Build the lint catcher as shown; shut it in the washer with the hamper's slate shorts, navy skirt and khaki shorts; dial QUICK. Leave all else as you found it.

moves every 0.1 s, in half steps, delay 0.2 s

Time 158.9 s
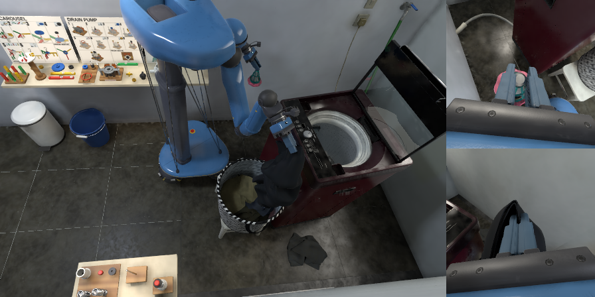C557 R586698380552545427436464432004e545749441 L577772584564571470457501410019e471767582

R523444498490496495500
R506480500
R498496501
hold
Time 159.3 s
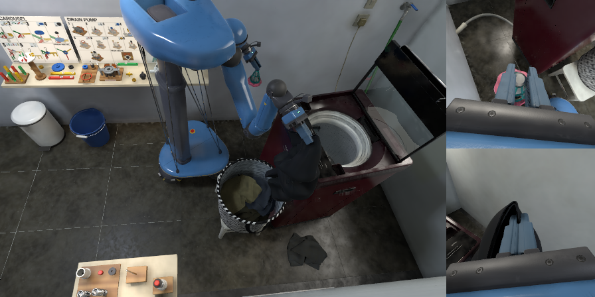C557 R593681378556536426437461433004e553738433 L577772584564571470457501410019e471767582

hold
hold
hold
hold
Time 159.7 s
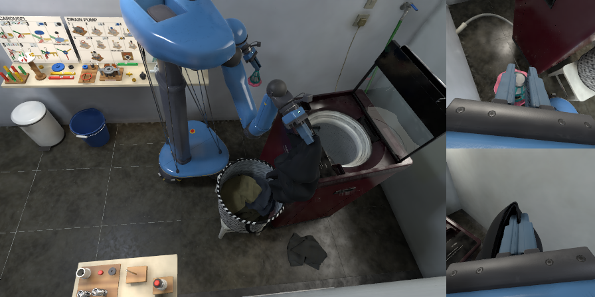C557 R593681378557536426437461433004e553738433 L577772584564571470457501410019e471767582

hold
hold
hold
hold
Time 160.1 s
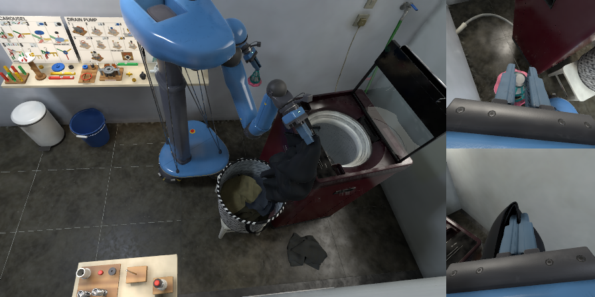C557 R593681378557536426437461433004e553738433 L577772584564571470457501410019e471767582

hold
hold
hold
hold
